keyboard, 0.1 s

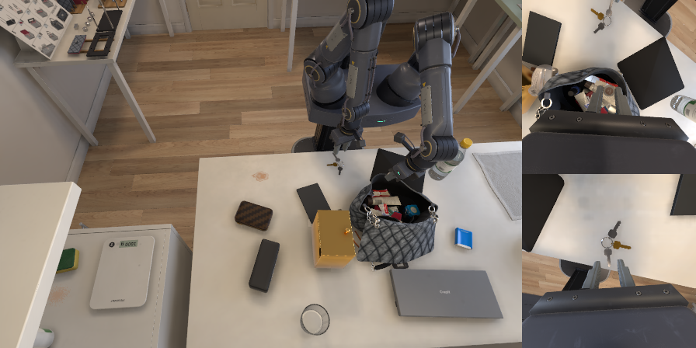R 307 926 683, 0 100 0, -92 0 -38, 30. L 437 836 506, -13 97 22, 84 0 54, 21. Base. Camera 1746, -1 85 52, 100 1 0

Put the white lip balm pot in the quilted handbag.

L> x3
